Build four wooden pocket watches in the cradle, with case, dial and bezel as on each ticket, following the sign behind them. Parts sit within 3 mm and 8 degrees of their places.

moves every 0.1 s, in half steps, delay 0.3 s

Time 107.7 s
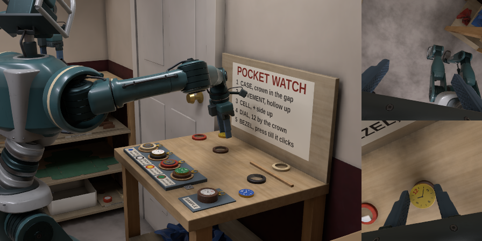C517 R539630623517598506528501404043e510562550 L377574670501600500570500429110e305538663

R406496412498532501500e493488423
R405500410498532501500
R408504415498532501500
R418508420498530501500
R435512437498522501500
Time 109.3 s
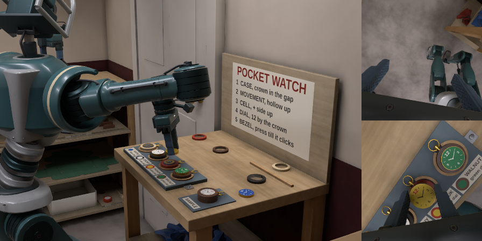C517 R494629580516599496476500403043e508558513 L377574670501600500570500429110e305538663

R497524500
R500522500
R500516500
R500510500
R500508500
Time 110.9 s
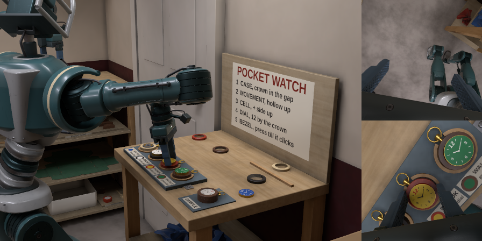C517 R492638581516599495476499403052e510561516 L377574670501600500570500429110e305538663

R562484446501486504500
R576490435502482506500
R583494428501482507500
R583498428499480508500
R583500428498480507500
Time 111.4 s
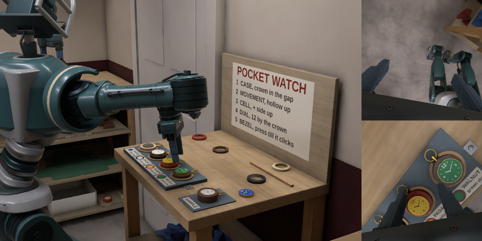C517 R502632572514599498484500401055e503566497 L377574670501600500570500429110e305538663

R583502428499480506500
R583504428499480506500
R583506428498480507500
R579510432498480507500
R574512439499482506500
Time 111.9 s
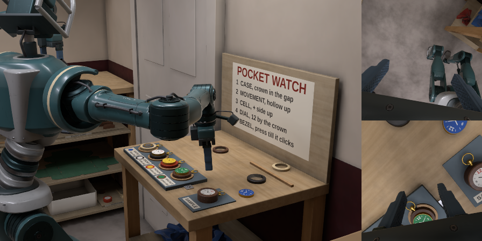C517 R524631555507600500500500400055e494573484 L377574670501600500570500429110e305538663

R558514451498486504500
R542512465500490503500
R522508482498494501500
R509504495
hold
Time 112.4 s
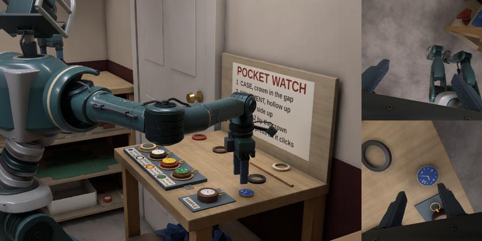C517 R546635536500600500518500402055e493574482 L377574670501600500570500429110e305538663

hold
R498516501
R498534501
R500538500
R500534500
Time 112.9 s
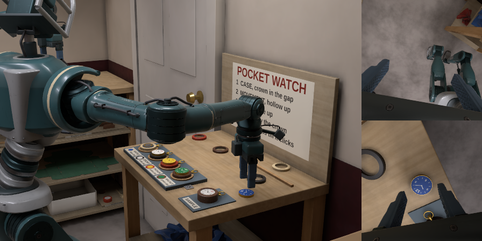C517 R548636535500600500519500402055e493574483 L377574670501600500570500429110e305538663

R498522501
R500512500500500500477
R500504500
hold
hold
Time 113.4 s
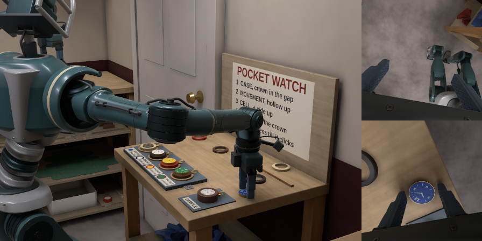C517 R547644535500600500519500402055e494574484 L377574670501600500570500429110e305538663

R500498500
R500488500
R497474503500502500500
R484458516500514500500
R468450534500528500500
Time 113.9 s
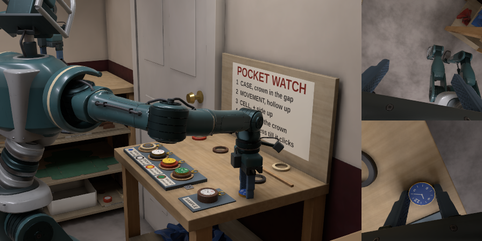C517 R547644535500600500519500402043e494574484 L377574670501600500570500429110e305538663

R448454556500544500500
R432464575500554500500
R426472583500558500500
R423480585501560502500
R421486586501562502500
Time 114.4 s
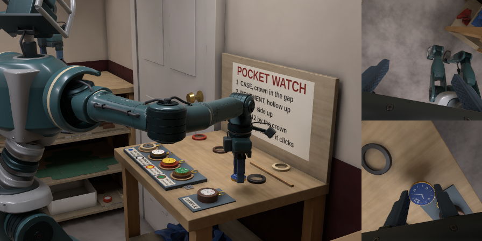C517 R538633544500600500493500400043e494573484 L377574670501600500570500429110e305538663

R421488586501562502500e531474547
R421490586501562502500e534468557
R420492585501562502500e535468567
R418496586500562500500
R419498588500560500500
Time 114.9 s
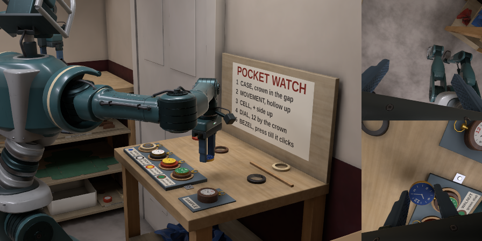C517 R518628566500600500445500416043e501569492 L377574670501600500570500429110e305538663

R421500589501560502500
R419500588503562500500e520470606
R419502588503562500500
R419502588500562500500
R426506583501558502500
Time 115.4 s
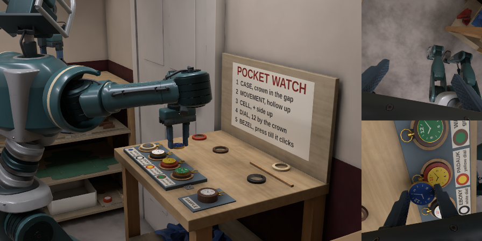C517 R493627592499600499407499464043e511559522 L377574670501600500570500429110e305538663

R433508576501552502500
R448508559501540502500e486490580
R465508539502528499500
R484506518502514499500
R497502505500504500500
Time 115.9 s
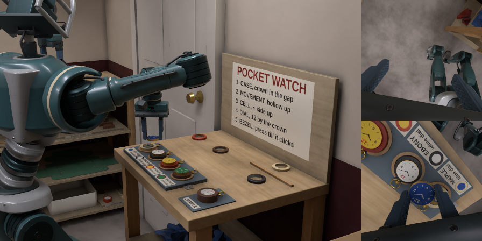C517 R472629614499600499401499516043e509555551 L377574670501600500570500429110e305538663

hold
hold
R502504509
R507510518
R507518520
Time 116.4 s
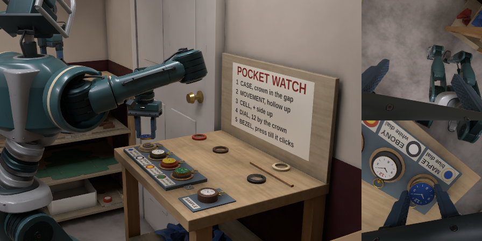C517 R469630617499600500403499526043e508555555 L377574670501600500570500429110e305538663

R506522516
R502524509
R500524503
R500520500
R502514499
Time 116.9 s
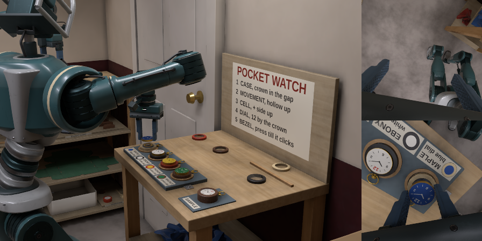C517 R470633621499600500403500526043e507557558 L377574670501600500570500429110e305538663

R502508499
R500506500
hold
hold
hold
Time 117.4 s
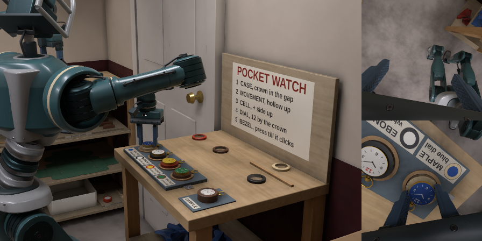C517 R470638621500600500403500525043e507560559 L377574670501600500570500429110e305538663

R500500500500502500510
R500500500500502500509
hold
hold
R500494500
R500482500
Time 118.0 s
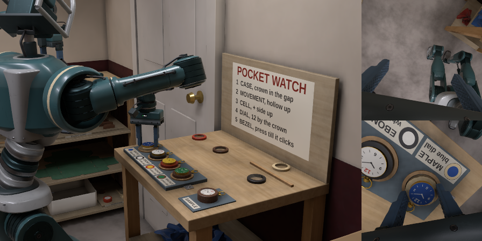C517 R470638621499600500404500526052e507560560 L377574670501600500570500429110e305538663

R512474508500490500516
R532476523498476501500
R552482537496460501500
R565488547493444501500
R573492554492434499500
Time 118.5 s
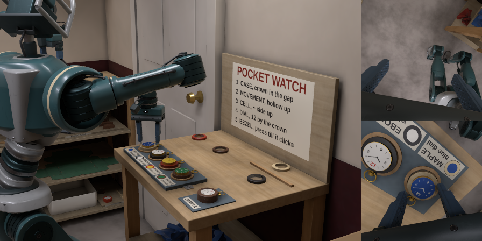C517 R472634623499600500402500521059e507559559 L377574670501600500570500429110e305538663

R576496557493430498500
R576498557493430498500
R577500555493432495500
R577502558495432494500
R577506558495430494500
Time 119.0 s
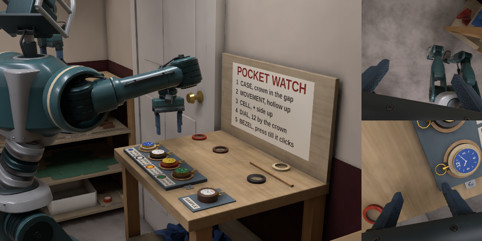C517 R491632637502600493406499465068e505561566 L377574670501600500570500429110e305538663

R573508556495432494500
R568510553496438493500
R556510545499448493500
R540512532499462493500
R524510519499476496500
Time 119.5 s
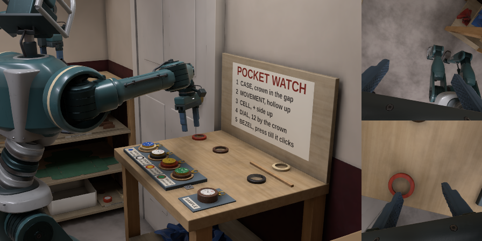C517 R512633653511599492445499416068e496567582 L377574670501600500570500429110e305538663

R510504509
R504500502502498499500
R500500500
hold
R498510501
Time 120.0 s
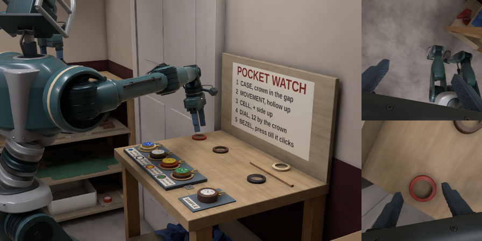C517 R519635659516599495468500405068e489572590 L377574670501600500570500429110e305538663

R500526503
R501536502
R500536500
R500528500
R500518500
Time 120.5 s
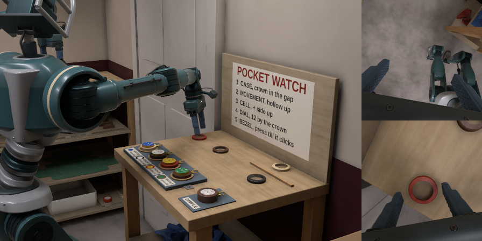C517 R519639659516599495468500405068e489573590 L377574670501600500570500429110e305538663

R502508499500500500478
hold
hold
hold
R500492500
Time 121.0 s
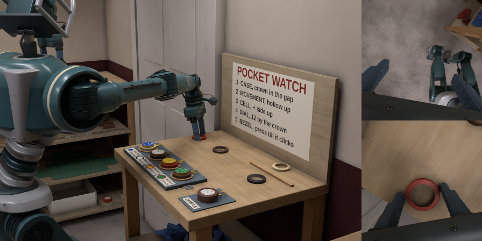C517 R519644659516599495468500405059e488577591 L377574670501600500570500429110e305538663

R500480500
R495464488500498500500
R488446466500496500500
R481444440500494500500e560438422
R475456420500492500500
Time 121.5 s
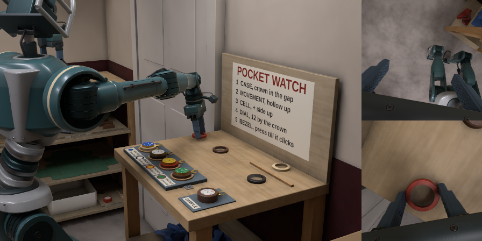C517 R519641659516599495468500405057e488576591 L377574670501600500570500429110e305538663

R469470409498490501500
R464476394498490501500
R461480381498490501500
R459486375498488501500
R458492374498488501500
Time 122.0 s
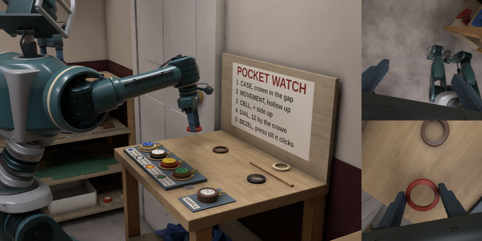C517 R513629639517598497476501403057e503562570 L377574670501600500570500429110e305538663

R456498372498488501500
R459500375498488501500e502502384
R461504381498490501500e493504389
R463510393498490501500
R472512416498492501500
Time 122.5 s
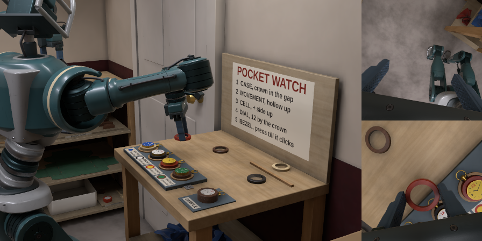C517 R502626605517598499487501401057e511558537 L377574670501600500570500429110e305538663

R481512443
R490508469497498500500
R497504490
hold
hold
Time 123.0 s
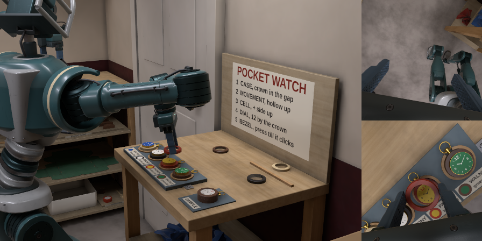C517 R495628582517599500493501400057e508561512 L377574670501600500570500429110e305538663

R494506499
R488512502
R488516502
R490520500
R494524499
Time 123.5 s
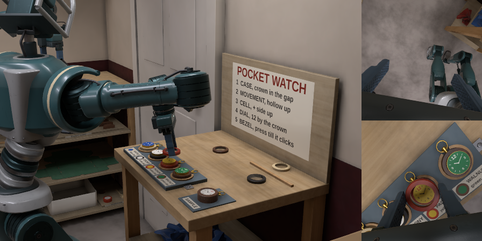C517 R493630581517599499494500400057e508562511 L377574670501600500570500429110e305538663

R498524501
R500520500
R500514500
R500508500
R500506500
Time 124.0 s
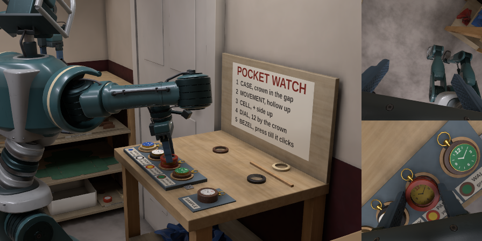C517 R492635581517599499494500400057e509564513 L377574670501600500570500429110e305538663

R502508499
R502510499
R502514499
R500516500
R500516500
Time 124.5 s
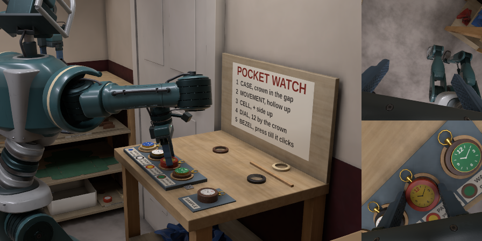C517 R492637581517599499494500400057e510565514 L377574670501600500570500429110e305538663

hold
hold
R500506500
R500502500500500503510
R500500500500500503509
R500500500500500500500
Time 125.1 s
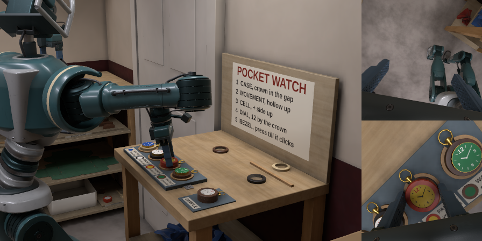C517 R492638581517598499494500400057e510565514 L377574670501600500570500429110e305538663

hold
R500498500
R500488500e499488498
R506476501
R534474500500498500503
